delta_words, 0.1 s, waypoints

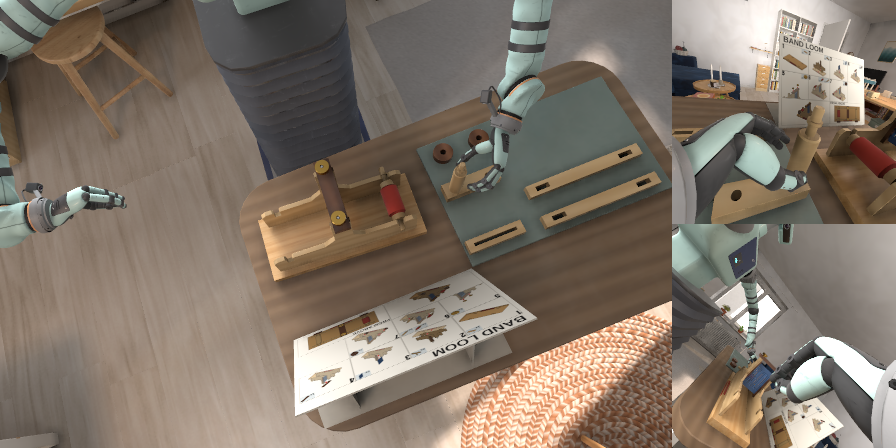R -511 865 335, 69 71 16, 69 -71 15, 0, tips 9 38 101, 18 40 105, 3 43 106. L 176 1024 429, -78 54 -31, -37 0 93, 43, tips 13 -12 105, 18 -67 105, 3 -69 105. Base. Camera 1117, -10 95 30, 99 10 0

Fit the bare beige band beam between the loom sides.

R right 1t501499501i500500500m501497499 L left 15 down 11 near 6 tipaway 0 close 1t500501500i500500500m500500500 B500500500
